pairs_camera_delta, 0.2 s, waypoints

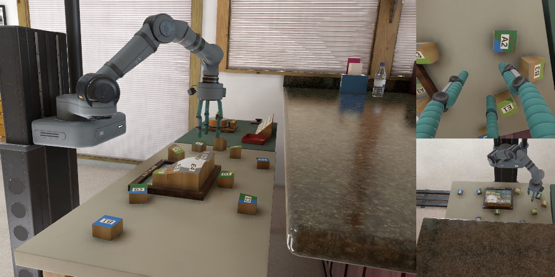R -1 -20 1256, -5 97 22, -16 -23 96, 66. Base. Camera 361, 4 -97 -23

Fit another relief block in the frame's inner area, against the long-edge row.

position x=+34 y=-11 z=+57 rotation rx=-0.1 ry=+18.7 rz=+3.4
